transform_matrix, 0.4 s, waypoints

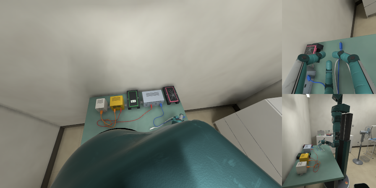R 94 -433 70, 31 -82 -48, -27 40 -87, 22, tips 0 -20 152, 16 10 152, -17 10 153. Base. Head -38 57. Camera 85 -43 783, 43 -33 -84, -61 -79 0
matrix: -0.910 -0.272 0.313 0.094 -0.404 0.405 -0.820 -0.433 0.097 -0.873 -0.478 0.070; gripper: 0.022; thumb: 0.000 -0.020 0.152; index: 0.016 0.010 0.152; middle: -0.017 0.010 0.153
base: 0.000 0.000 0.000
head: -0.662 0.995

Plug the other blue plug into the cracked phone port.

matrix: -0.933 -0.180 0.311 0.083 -0.359 0.477 -0.802 -0.438 -0.005 -0.860 -0.510 0.047; thumb: 0.000 -0.019 0.152; index: 0.016 0.010 0.153
